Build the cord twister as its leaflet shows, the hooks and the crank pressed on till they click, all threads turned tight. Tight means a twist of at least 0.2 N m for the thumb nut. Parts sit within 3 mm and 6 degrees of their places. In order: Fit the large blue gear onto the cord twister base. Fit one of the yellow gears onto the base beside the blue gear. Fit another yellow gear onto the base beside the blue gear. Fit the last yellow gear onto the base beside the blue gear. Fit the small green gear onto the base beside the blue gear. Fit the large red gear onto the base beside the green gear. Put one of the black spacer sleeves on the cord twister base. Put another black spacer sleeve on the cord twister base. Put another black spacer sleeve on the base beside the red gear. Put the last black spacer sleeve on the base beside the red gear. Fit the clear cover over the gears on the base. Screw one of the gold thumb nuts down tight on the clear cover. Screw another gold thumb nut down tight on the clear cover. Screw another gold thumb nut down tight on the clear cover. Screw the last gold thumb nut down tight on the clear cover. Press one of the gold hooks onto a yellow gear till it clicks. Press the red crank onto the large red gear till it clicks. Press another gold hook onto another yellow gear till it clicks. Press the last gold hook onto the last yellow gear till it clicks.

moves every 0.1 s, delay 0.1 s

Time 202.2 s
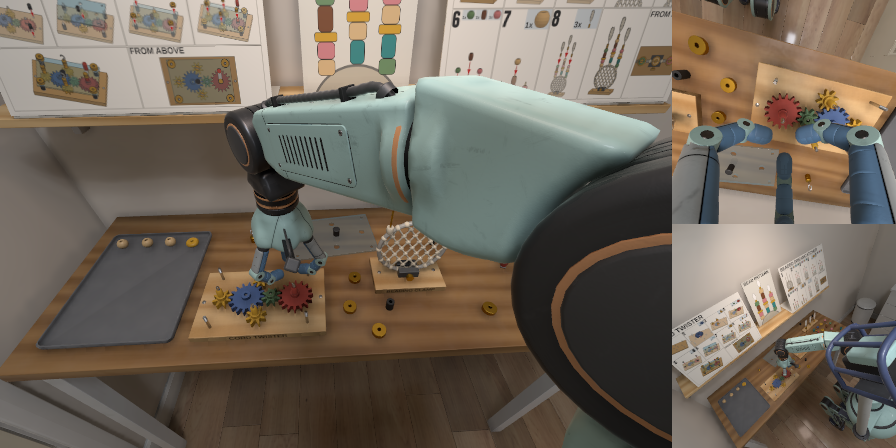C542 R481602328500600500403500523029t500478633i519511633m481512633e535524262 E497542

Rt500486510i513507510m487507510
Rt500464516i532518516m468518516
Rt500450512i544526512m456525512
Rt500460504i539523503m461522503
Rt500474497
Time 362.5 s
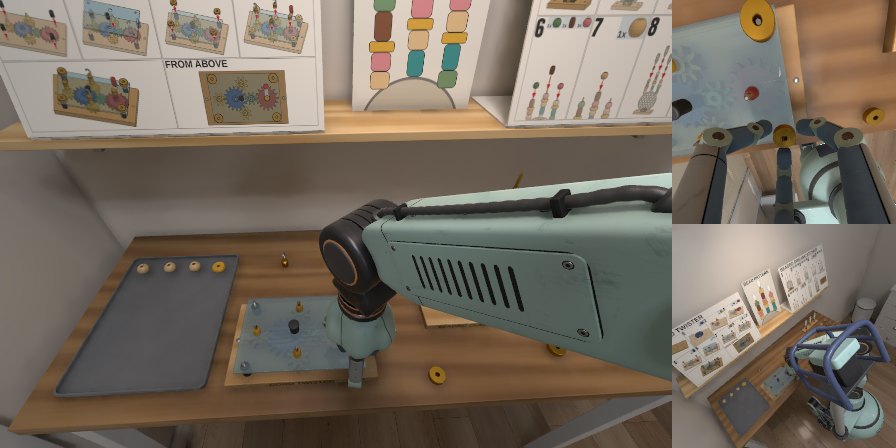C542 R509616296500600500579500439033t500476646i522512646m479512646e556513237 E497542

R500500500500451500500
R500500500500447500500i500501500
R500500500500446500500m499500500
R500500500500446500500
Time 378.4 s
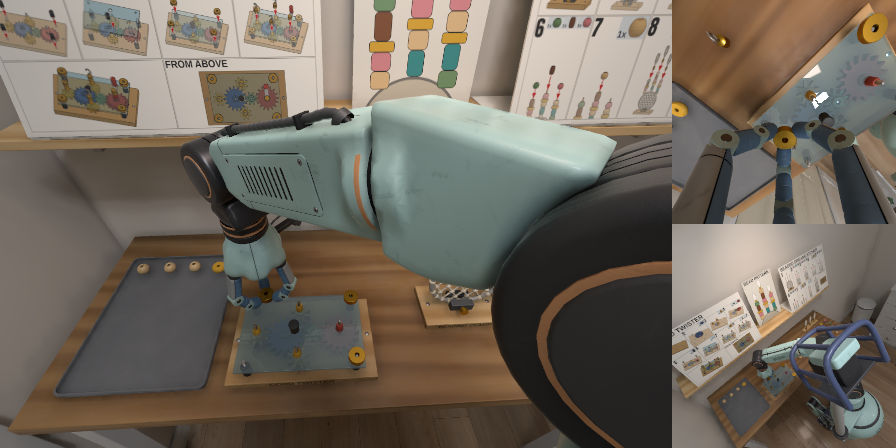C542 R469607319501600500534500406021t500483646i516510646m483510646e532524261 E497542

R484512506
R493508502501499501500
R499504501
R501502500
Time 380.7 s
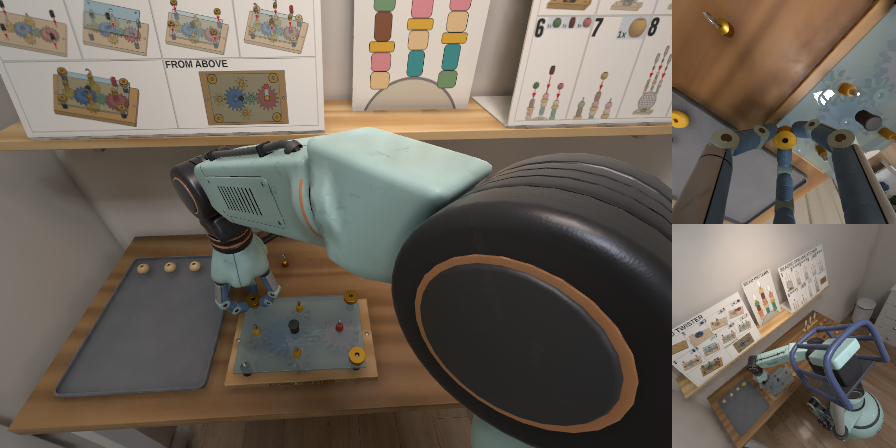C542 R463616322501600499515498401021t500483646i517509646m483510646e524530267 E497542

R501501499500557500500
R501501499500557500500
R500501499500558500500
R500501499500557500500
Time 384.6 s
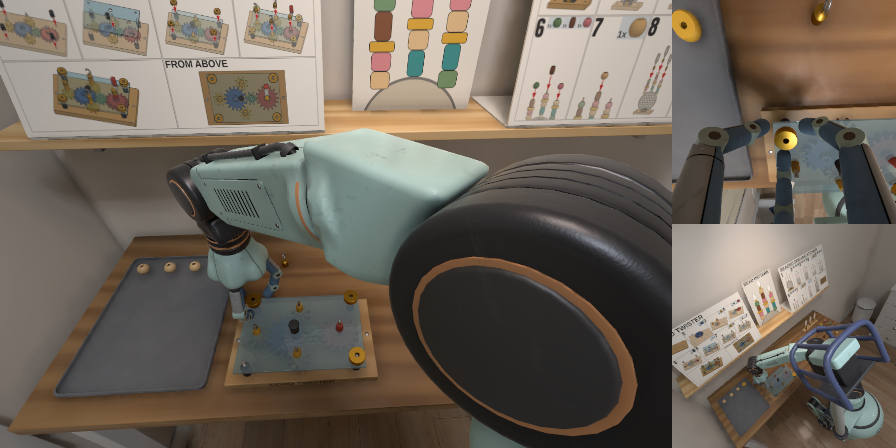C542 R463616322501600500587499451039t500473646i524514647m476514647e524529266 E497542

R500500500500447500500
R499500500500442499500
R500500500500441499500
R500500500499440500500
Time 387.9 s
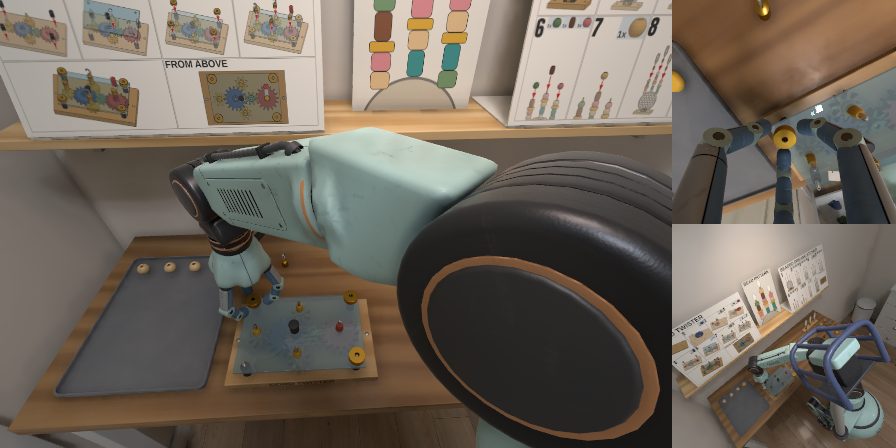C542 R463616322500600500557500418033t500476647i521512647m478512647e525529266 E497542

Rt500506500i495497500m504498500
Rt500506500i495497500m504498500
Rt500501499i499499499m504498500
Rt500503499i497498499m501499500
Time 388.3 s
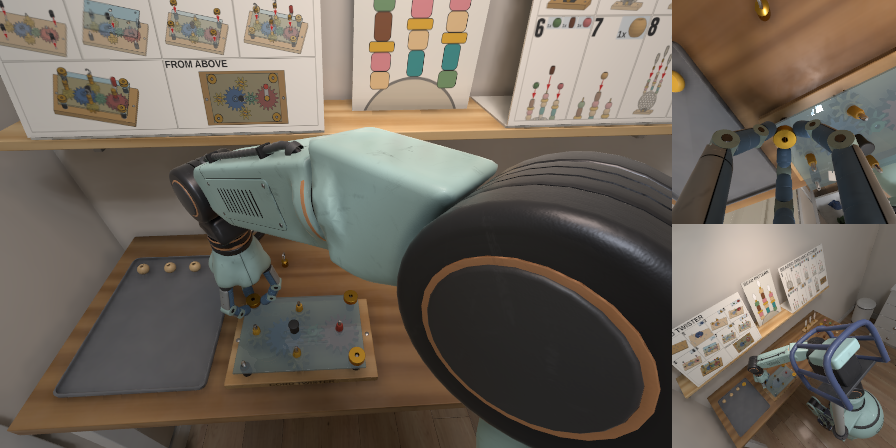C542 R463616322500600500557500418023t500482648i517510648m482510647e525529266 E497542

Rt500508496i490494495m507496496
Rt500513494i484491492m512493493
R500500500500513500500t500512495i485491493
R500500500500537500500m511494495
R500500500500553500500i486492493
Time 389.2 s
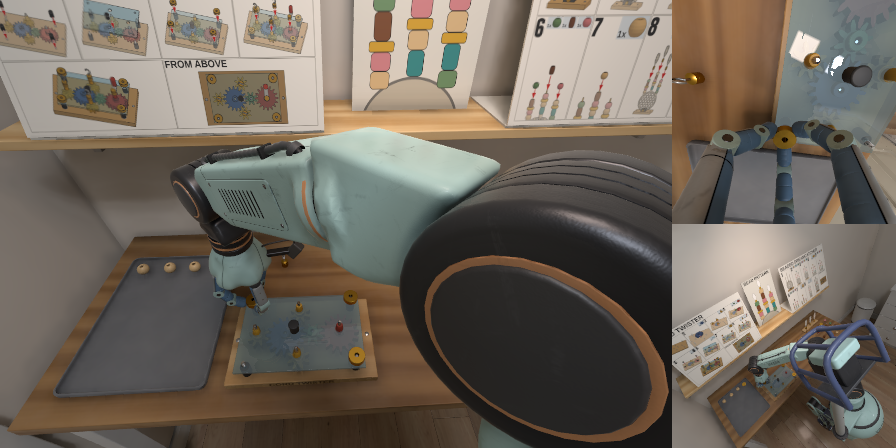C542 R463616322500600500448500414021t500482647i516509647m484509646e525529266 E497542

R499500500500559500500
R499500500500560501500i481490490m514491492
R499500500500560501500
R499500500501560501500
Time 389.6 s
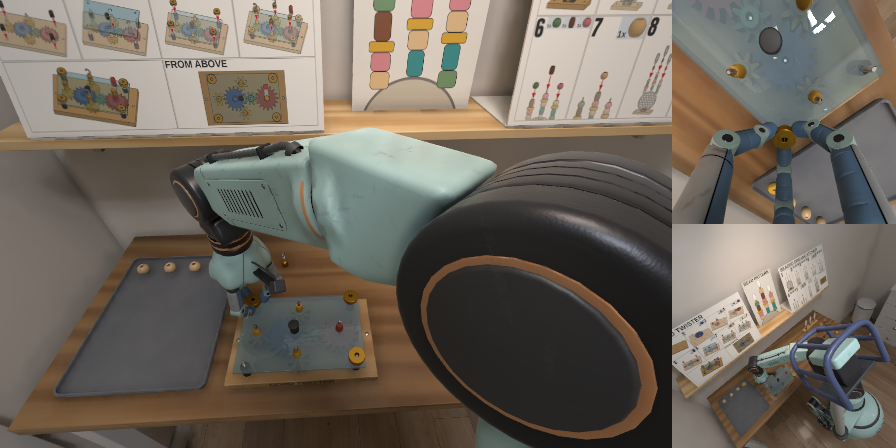C542 R463616322500600500403500476020t500483647i516509647m484509646e524529266 E497542

R499500500501559500500
R499500500500560501500
R499500501500560501500
R499500501500560501500
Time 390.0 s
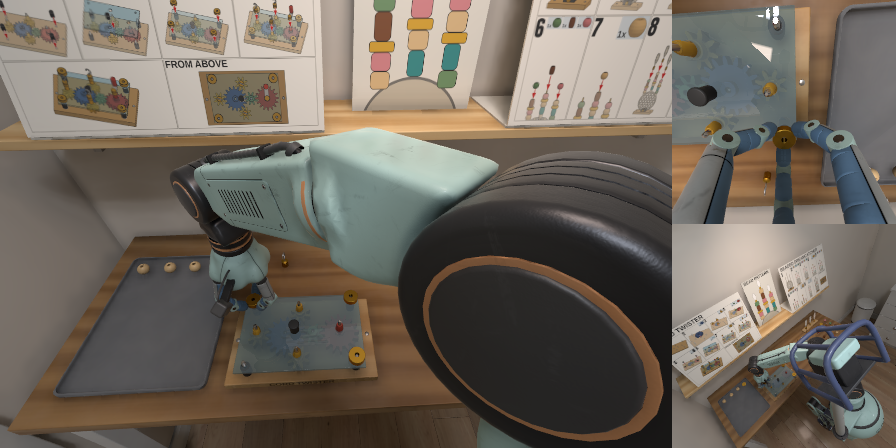C542 R463616321500600500420500560020t500483647i516509647m483509646e525529266 E497542

R499500501501560500500
R499500501501559500500
R499500501500559501500
R500500501500559501500
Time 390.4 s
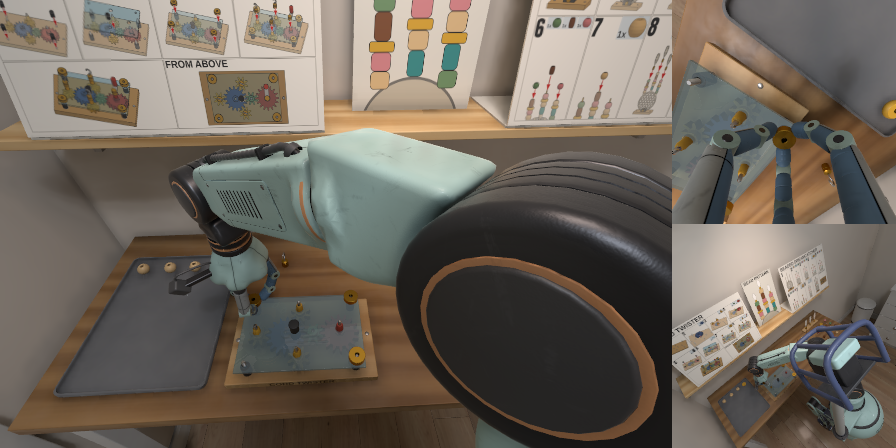C542 R463616321500600500498500600020t500483647i515510647m483509646e524529266 E497542

R500500501501559500500
R500500501501560500500i483489490m516492492
R500500501500560500500
R500500500500560500500
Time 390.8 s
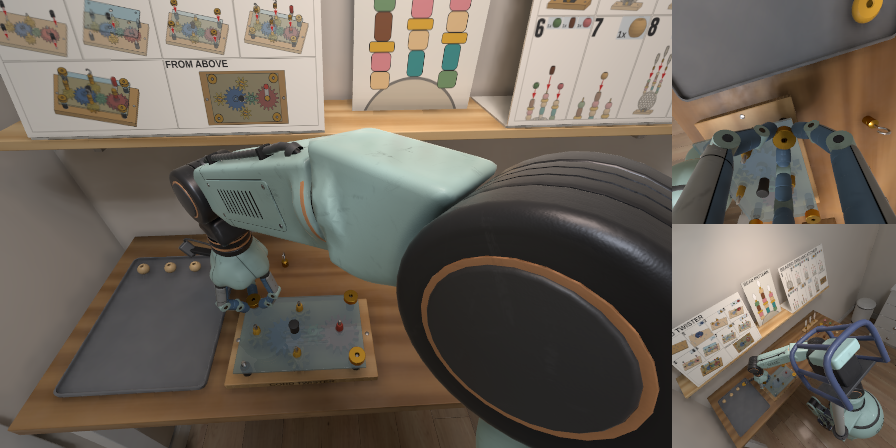C542 R463616322500600500576500565021t500483647i515509647m483509646e525529266 E497542

R500500500501560500500
R500500500501560500500
R500500500500560501500
R500500500500547501500
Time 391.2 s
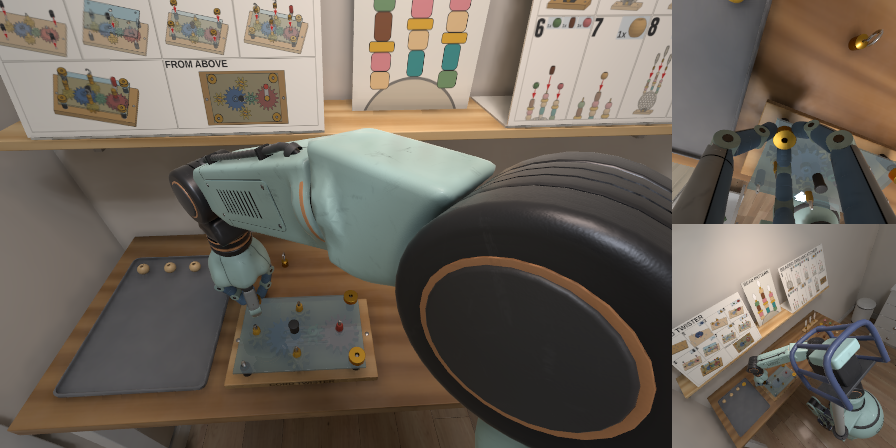C542 R463616322500600500595500470020t500483647i516509647m484510646e525529266 E497542

R500500500500523500500
hold
Rt500511495i487491493m510493495
hold
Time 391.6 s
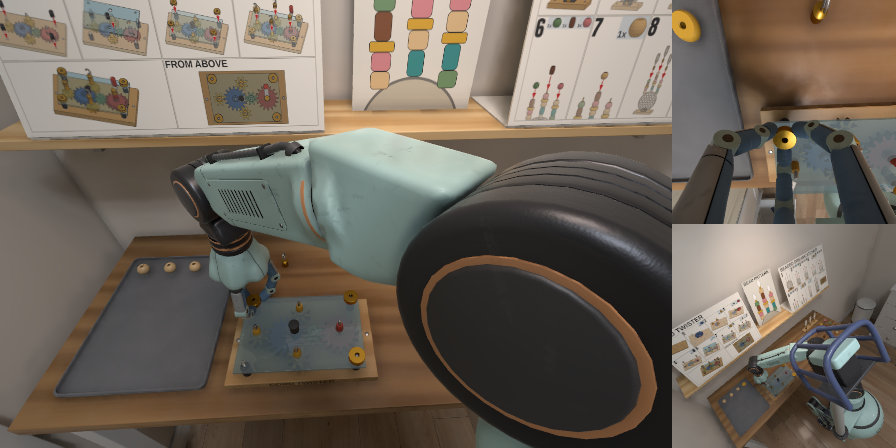C542 R463616322500600500587500451021t500483647i516509647m483510646e525529266 E497542

Rt500505498i493495497m505496498
Rt500501500i499500500m501500500
Rt500498500i501501500m498501500
R500500500t500496500i503502500m497502500
Rt500492499i506503499m494503499
Rm494503500
Rt500496499i503501499m498501500
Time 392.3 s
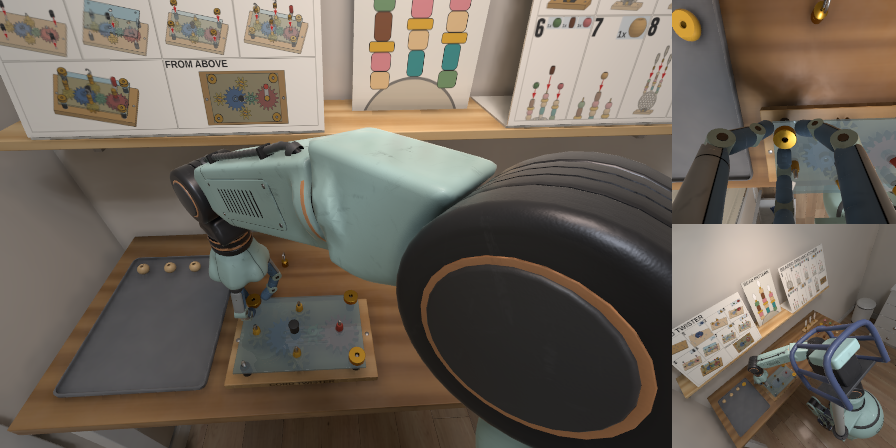C542 R463616322500600500587500451034t500475647i522513647m478513646e525529266 E497542

hold
R500500500500487500500t500501500
R500500500500463500500
R500500500500446500500
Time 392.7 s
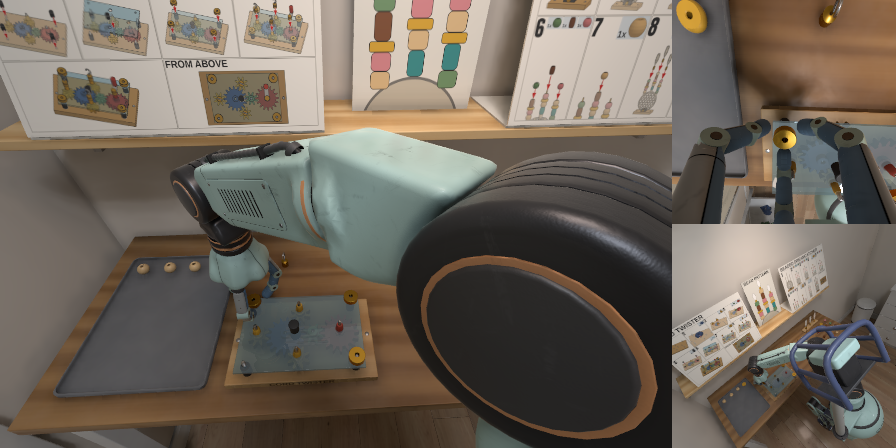C542 R463616322500600500594500466035t500475646i522513646m478513646e525529266 E497542

R500500500500442499500
R500500500500440499500
R500500500500440500500
R500500500500441500500
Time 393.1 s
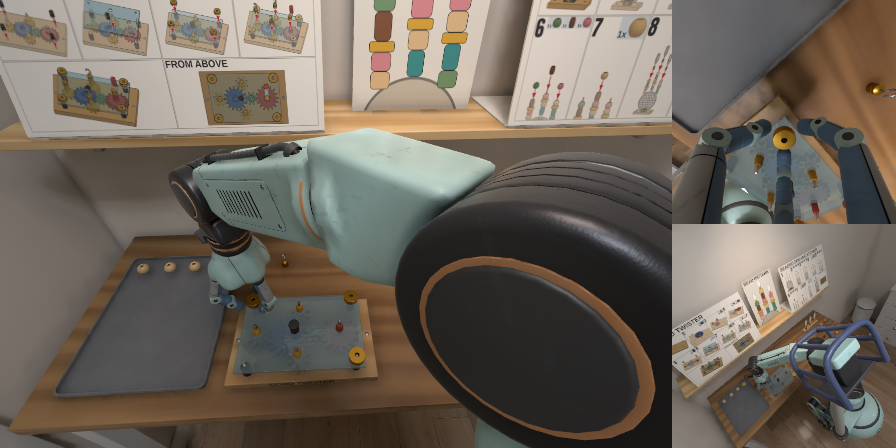C542 R463616322500600500586500551035t500475646i522513646m478513646e524529266 E497542

R500500500499441500500
R500500500499440499500
R500500500500440499500
R500500500500441500500
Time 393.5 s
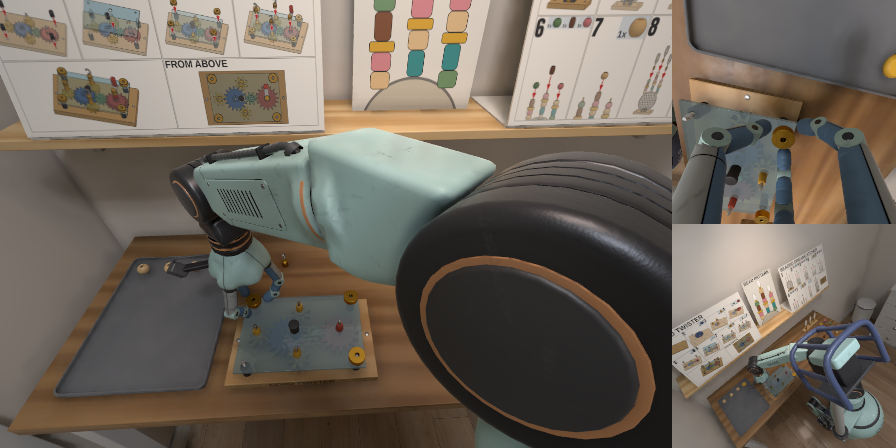C542 R463616322500600500503500600035t500475646i522513646m478513646e524529266 E497542

R500500500500441500500
R500500500500440500500
R500500500499441499500
R501500500499440499500
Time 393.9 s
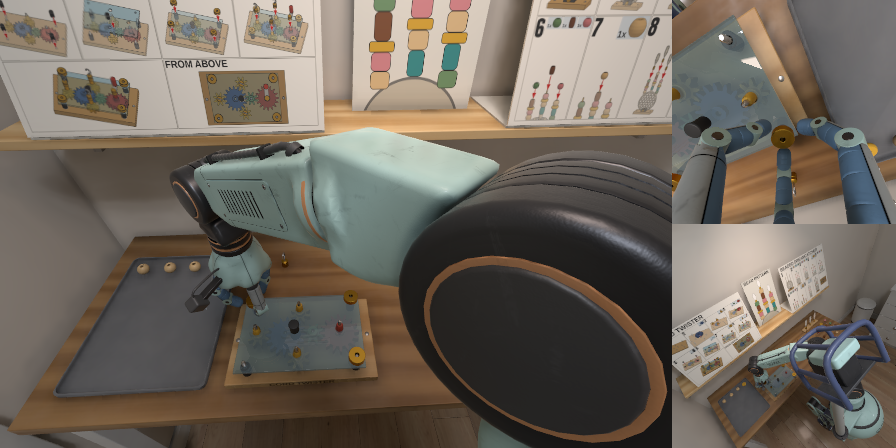C542 R463616322500600500433499574035t500475646i522513646m478513646e525529266 E497542

R500500500500440499500
R500500500500441500500
R500500500500440500500
R500500500500440500500
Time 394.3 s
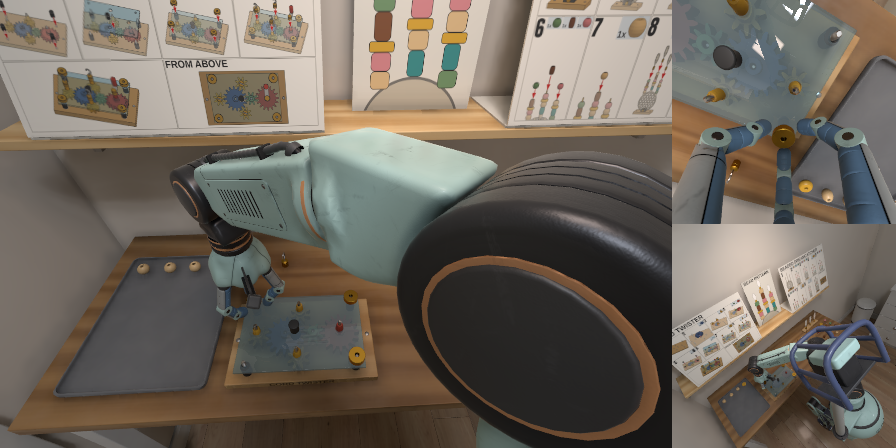C542 R463616322500600500400500493035t500475646i522513646m478513646e525529266 E497542

R500500500500440499500
R500500500500439499500
R500500500500440499500
R500500500500442500500
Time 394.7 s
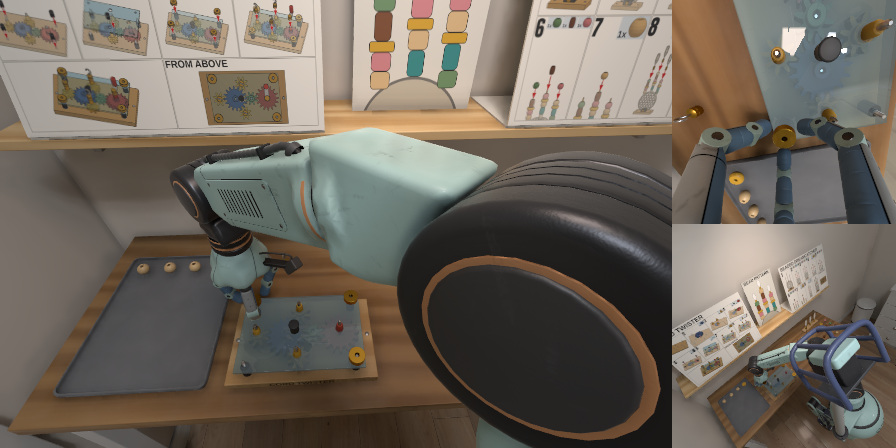C542 R463616322500600500444500417035t500475646i522513646m478513646e525529266 E497542

R499500500500441500500
R500500500500441499500
R500500499500441499500
R500500500499455500500
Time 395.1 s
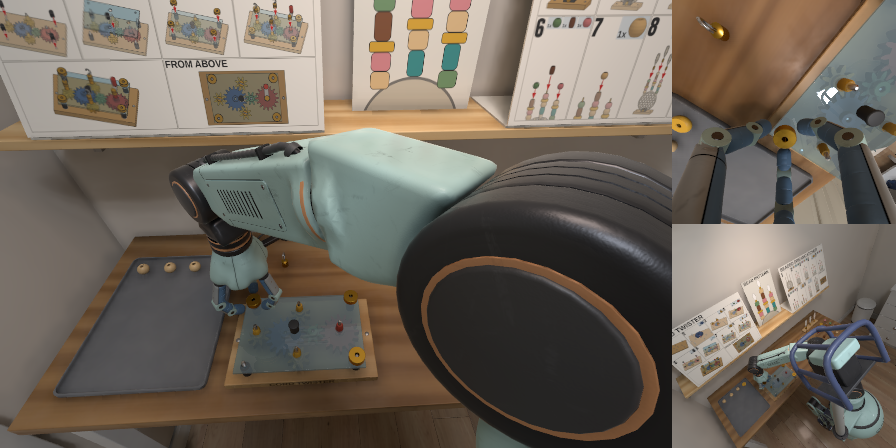C542 R463616322500600500530500404035t500475646i522513646m478513646e525529266 E497542

R500500500500478500500
hold
hold
hold
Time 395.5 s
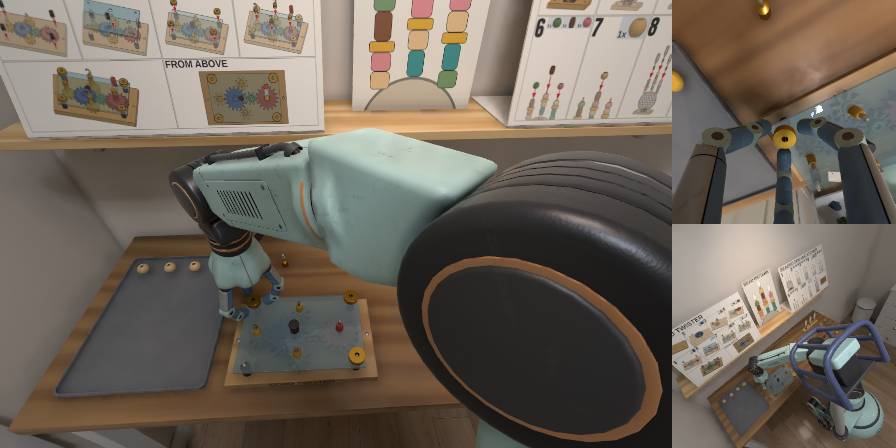C542 R463616321500600500557500418035t500475646i522513646m478513646e525529266 E497542

Rt500505500i496498500m503498500
hold
Rt500505500i496498500m504498500
Rt500505500i496498500m504498500
Rt500505500i496498500m504498500
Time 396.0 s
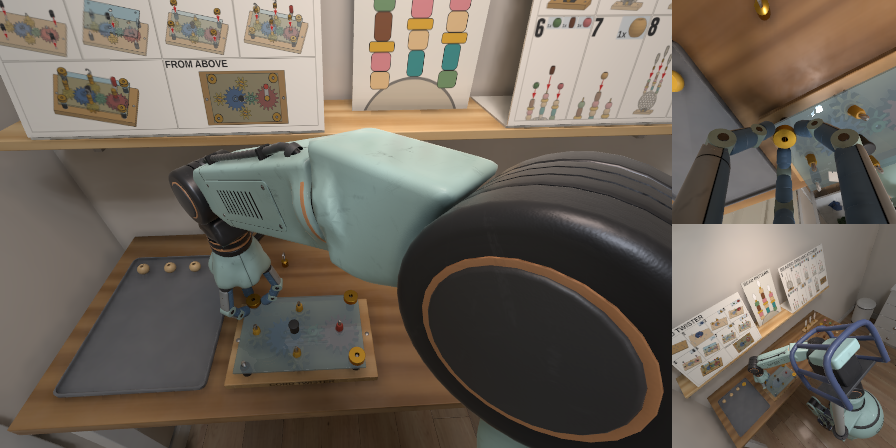C542 R463616321500600500557500418025t500481647i518511647m482511646e525529266 E497542

Rt500499500i499500500m504498500
Rt500502499i498499499m501499500
Rt500507497i492495496m506496497
Rt500512495i486492493m512493494
Ri488493494m511494494
R500500500500513500500t500510496
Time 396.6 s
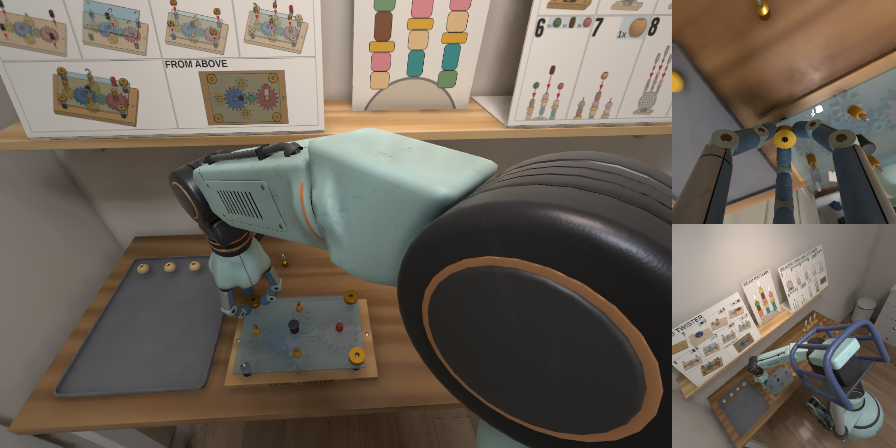C542 R463616322500600500557500418021t500482646i517510646m484509646e525529266 E497542

R500500500500537500500
R500500500500554501500
R500500500500560501500i487493494m510493495
R500500500500559500500t500511495i485493493m511492494
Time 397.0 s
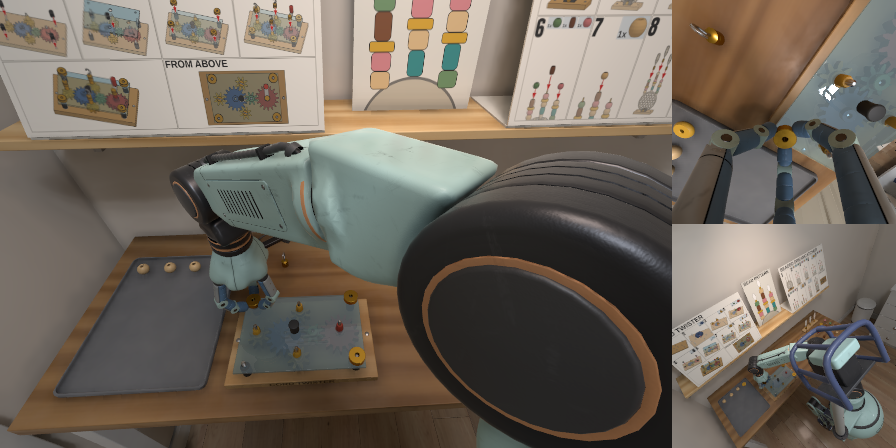C542 R463616322500600500491500400021t500482647i517509646m485510646e525529266 E497542

R500500500500559500500t500513494i484492492m513491493
R500500499500560501500i483491491m514491492
R500500499500559501500
R499500500500560500500
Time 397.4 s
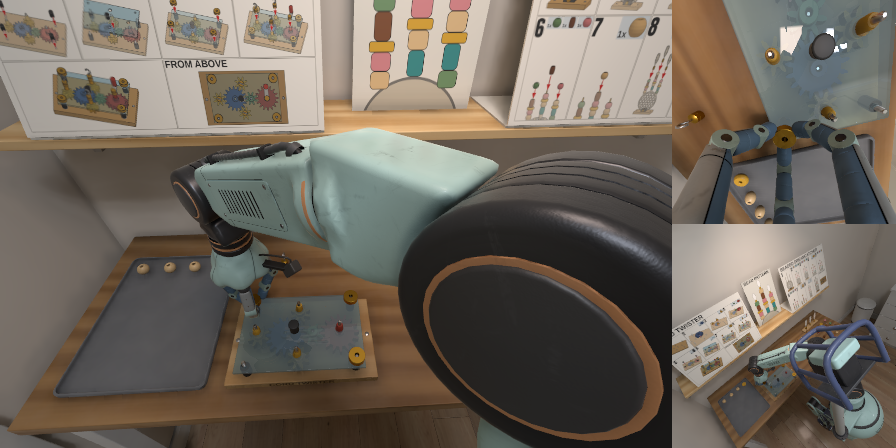C542 R463616322500600500423500437021t500482647i517509646m484509646e525529266 E497542

R499500500500559500500
R499500500500559501500
R499500500500559501500
R499500500500559500500
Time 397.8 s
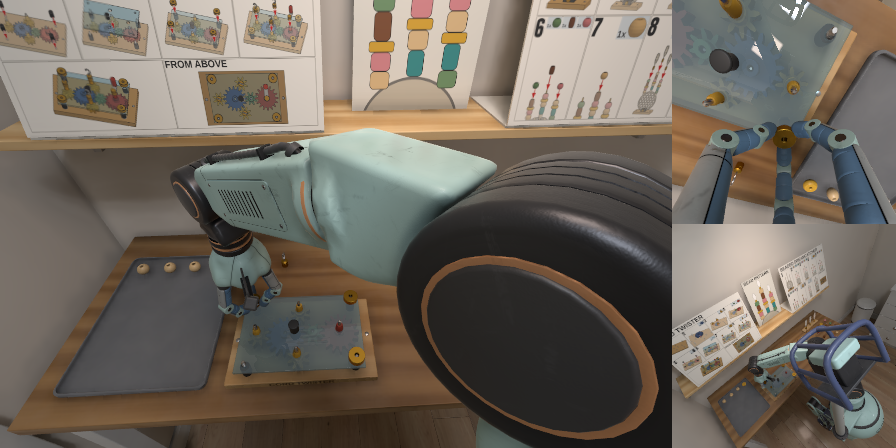C542 R463616322500600500402500520021t500482647i517509646m484509646e524529266 E497542

R499500500500560500500
R499500500501560501500
R499500500501559501500i485492492m514491492
R499500500501560501500
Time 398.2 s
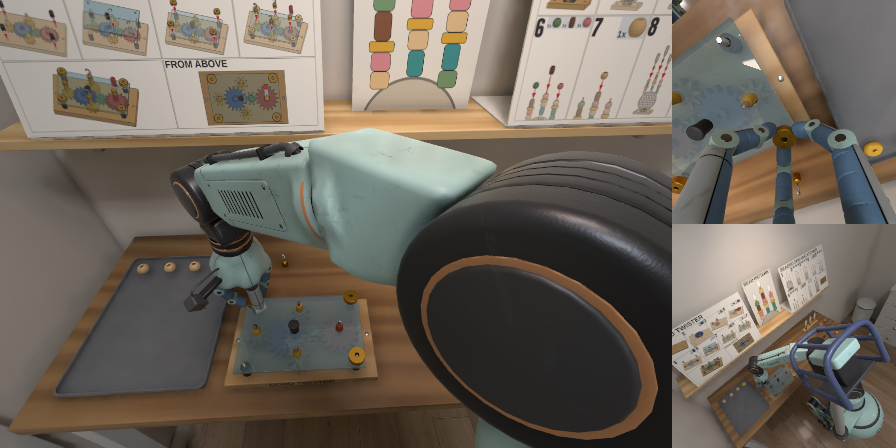C542 R463616321500600500454500589021t500482647i516509646m484509646e524529266 E497542

R499500501500560500500
R499499501500559500500
R499500501501560501500
R499500500501561501500
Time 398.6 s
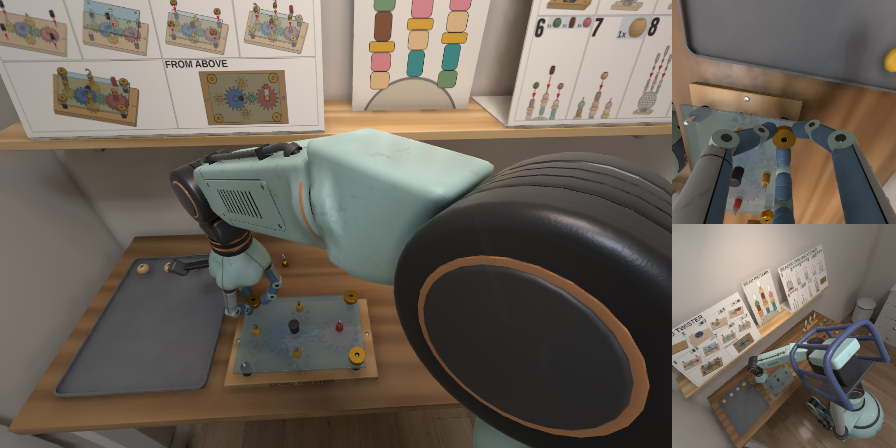C542 R463616321501600499541500591021t500482647i516509646m484509646e524529266 E497542

R500499500501560501500
R500500501500559500500
R500500501500560500500
R500500500500560500500
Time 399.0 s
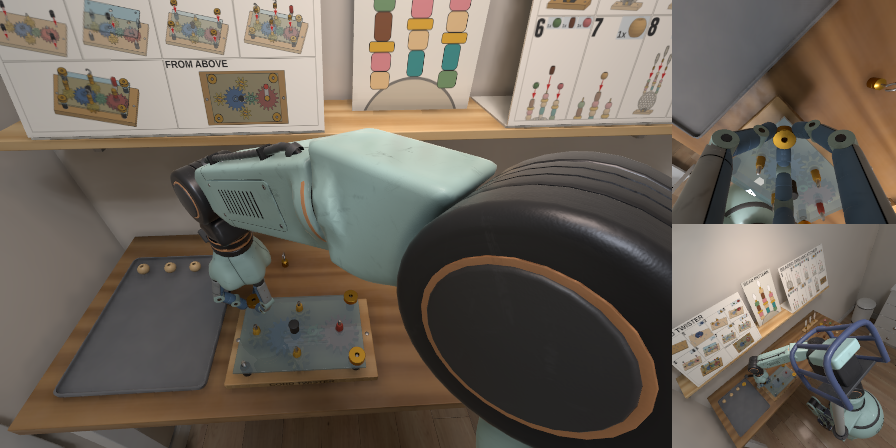C542 R463616322500600500597500525021t500482647i516509646m484509646e525529266 E497542

R500500500501560500500
R500500500501546500500
R500499500500523500500
Rt500511494i488492493m512492493
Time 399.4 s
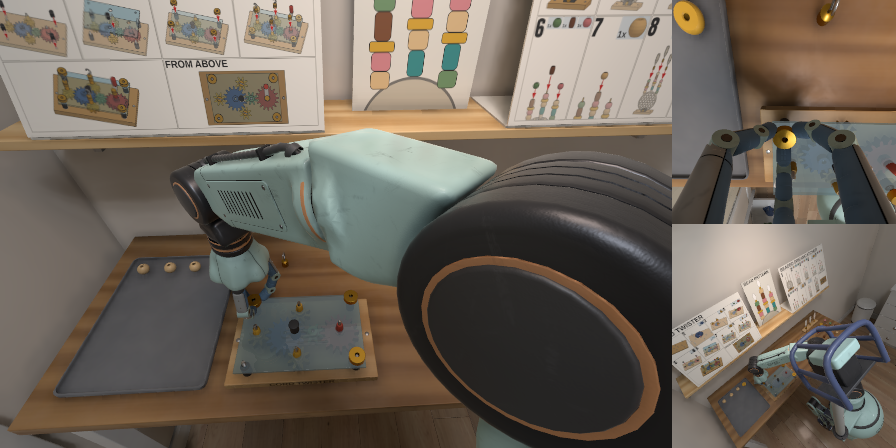C542 R463616322500600500588500453021t500482647i516509646m484509646e525529266 E497542

Rt500510496i490493495m510494495
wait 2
R500500500t500507497i492495496m508495496
Rt500502499i497498499m503498499
Rt500499500i501500500m499500500
Rt500497500i503501500m497502500
Rt500495500i504502500m496502500
Rt500494500i505503500m495503500
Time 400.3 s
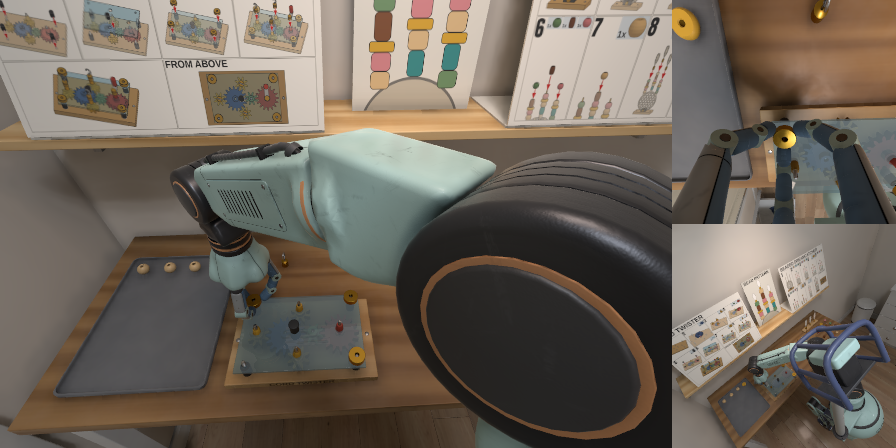C542 R463616321500600500587500451025t500480647i518510647m482510646e524529266 E497542

Ri503502500m497502500
Ri501501500
R500500500500496500500
R500500500500475500500
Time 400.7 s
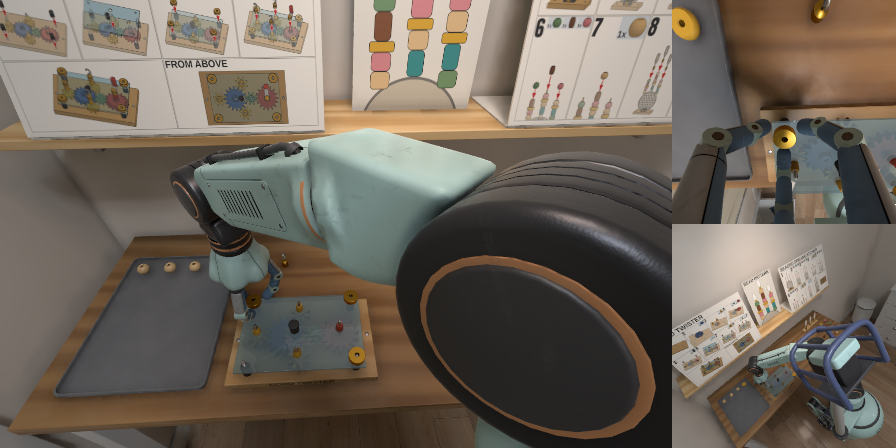C542 R463616321500600500588500452035t500474647i522513647m478512646e524529266 E497542

R500500500500453500500
R500500500500443500500
R500500500500441500500
R500500500500441499500
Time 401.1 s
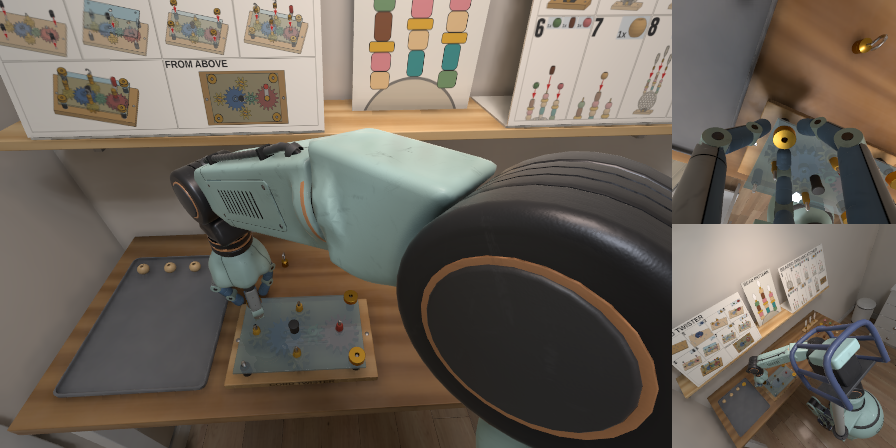C542 R463616322500600500598500519035t500474647i522513647m478513646e525529266 E497542

R500500500500441499500
R500500500499440500500
R500500500499440500500
R500500500500441500500
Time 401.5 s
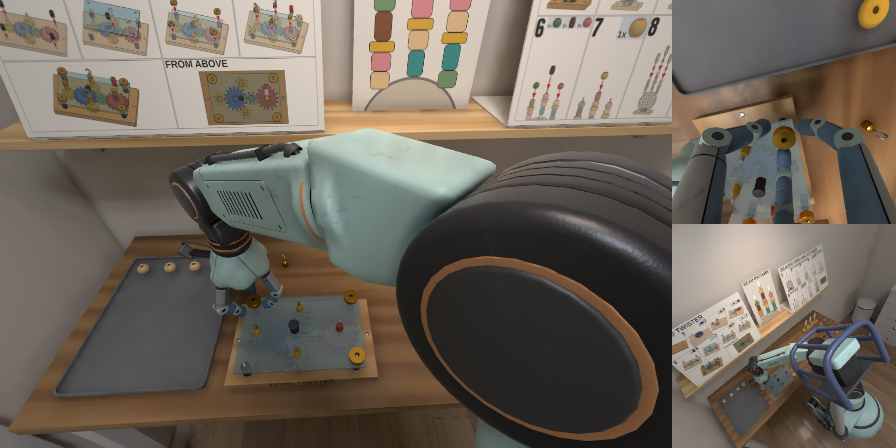C542 R463616321500600500546500589035t500474647i522513647m478513646e525529266 E497542

R500500500500441500500
R500500500500440499500
R500500500500441499500
R500500500500440500500
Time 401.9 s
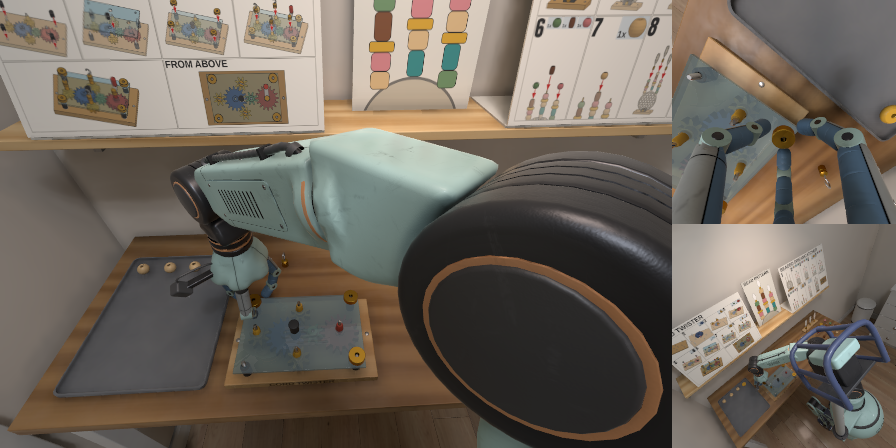C542 R463616322500600500471500596035t500474647i522513647m478513646e525529266 E497542

R500500500499441500500
R500500500499440499500
R500500500500440499500
R500500500500440500500
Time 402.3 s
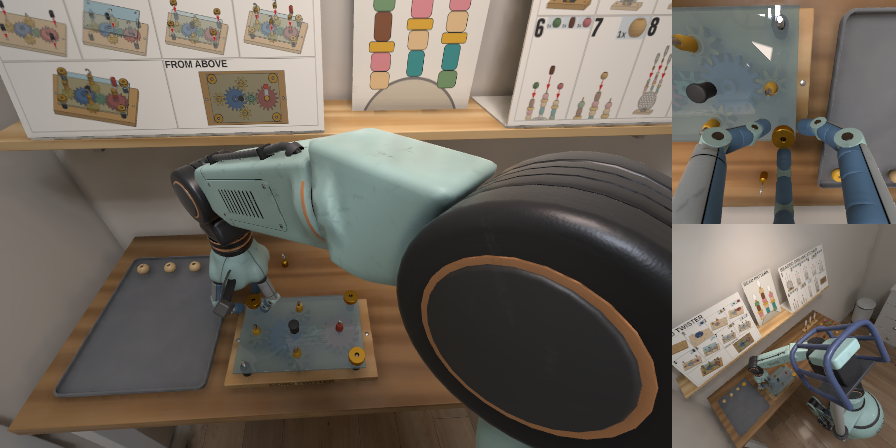C542 R463616321500600500403500525035t500474647i522513647m478513646e525529266 E497542

R500500500500441500500
R500500500500440499500
R500500500500440499500
R500500500500441500500
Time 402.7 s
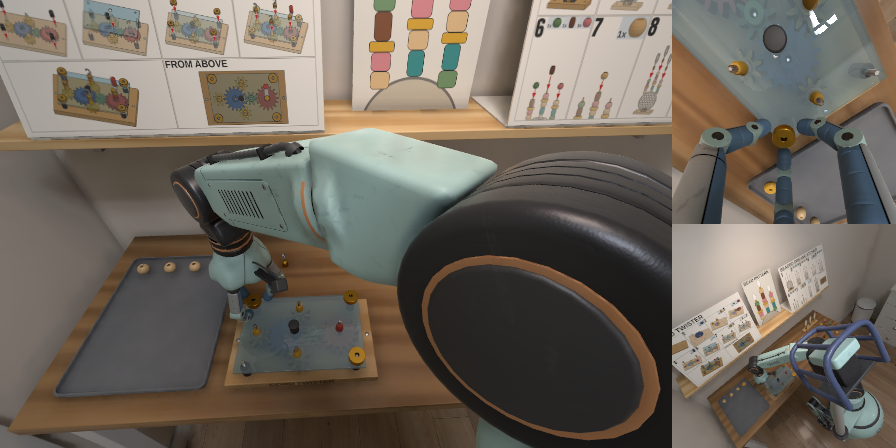C542 R463616321500600500413500450035t500474647i522513647m478513646e525529266 E497542

R500500500500441500500
R500500500500441500500
R500500500500441499500
R500500500500440499500
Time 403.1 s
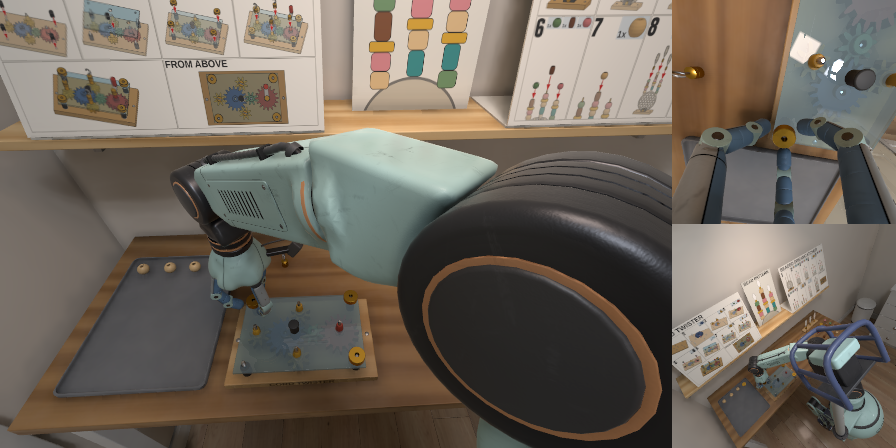C542 R463616322500600500484500401035t500474647i522513647m478513646e525529266 E497542

R500500500500444500500
R500500500500465500500
R500500500500487500500
hold
